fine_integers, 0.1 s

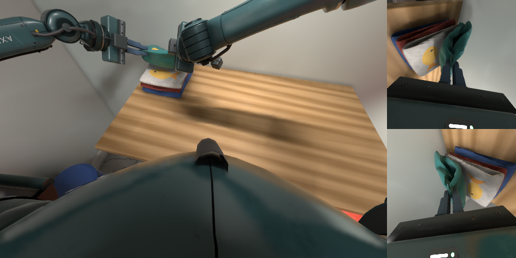R 561 95 918, 76 35 -54, -61 11 -79, 7. L 576 218 916, 61 -58 -55, 61 -11 78, 7. Base. Head 5 56. Camera 100 6 1172, 56 5 -83, 9 -100 0
56137,9463,91833,-15929,14826,-4511,715,57564,21819,91586,18083,11884,2666,698,0,0,0,869,9781

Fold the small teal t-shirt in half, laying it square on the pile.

54671,9742,90278,-15923,14717,-4630,579,56136,22059,90179,17968,11794,2741,561,-8,-12,-1,862,9762
